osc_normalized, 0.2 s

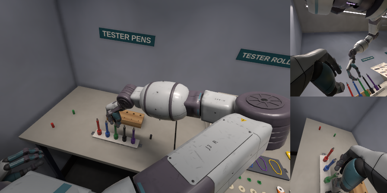R 573 -68 995, -6 -9 -99, 56 82 -11, 22, tips 21 37 154, 34 80 155, 9 79 154. L 293 177 967, 78 -57 -26, -21 15 -97, 30, tips 22 -33 154, 30 -83 155, 6 -84 154. Base. Camera 74 -304 1598, 79 13 -60, 23 -97 8

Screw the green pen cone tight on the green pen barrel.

[0.002, -0.003, 0.003, -0.007, 0.003, 0.378, 0.63, 0.000, 0.000, 0.000, 0.000, 0.000, 0.000, 0.000, 0.000, 0.000, 0.000, 0.000, 0.000, 0.000, 0.000, 0.000, 0.50, 0.000, 0.000, 0.000, 0.000, 0.000, 0.000, 0.000, 0.000, 0.000, 0.000, 0.000, 0.000]
